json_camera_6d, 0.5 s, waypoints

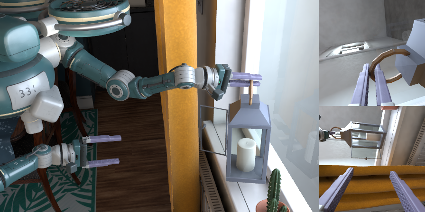R -140 143 1208, 94 -5 33, -12 88 46, 80. L 296 -78 1134, 97 2 23, -15 83 53, 10. Camera 945, -5 -86 -51
{"right": {"position": [-0.140, 0.143, 1.208], "rotation": [0.312, 0.477, -0.822, -0.121, 0.878, 0.463], "gripper": 0.080}, "left": {"position": [0.296, -0.078, 1.134], "rotation": [0.182, 0.552, -0.814, -0.146, 0.834, 0.533], "gripper": 0.010}}

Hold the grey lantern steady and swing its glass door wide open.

{"right": {"position": [-0.139, 0.142, 1.208], "rotation": [0.311, 0.477, -0.822, -0.120, 0.878, 0.464], "gripper": 0.080}, "left": {"position": [0.290, -0.164, 1.280], "rotation": [0.108, 0.566, -0.818, -0.132, 0.823, 0.552], "gripper": 0.000}}
